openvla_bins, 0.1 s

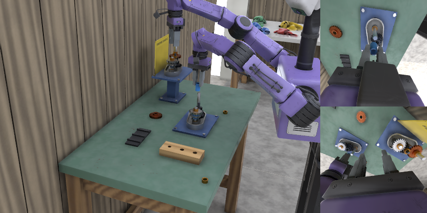R 67 -307 1759, -2 91 42, -32 -40 86, 42. L 176 -109 1701, -2 91 41, 89 20 -40, 21. Base. Camera 807, 2 -91 -42

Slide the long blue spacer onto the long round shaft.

128 128 128 128 128 128 114 129 128 130 128 128 128 45 128 128 128
